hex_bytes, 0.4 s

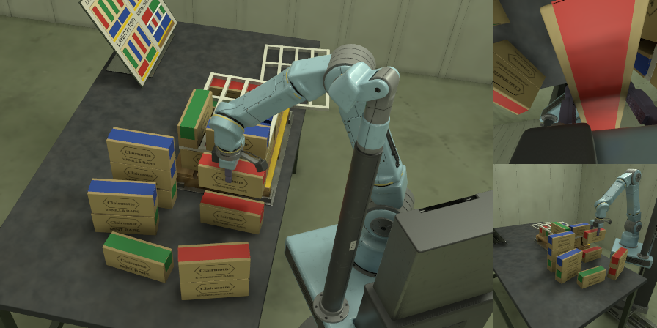R -15 1134 1079, 0 100 0, 25 0 97, 57. Base. Camera 2072, 2 71 70, 100 -3 0

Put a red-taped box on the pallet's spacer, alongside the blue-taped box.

82998343E8078017F1570800800800
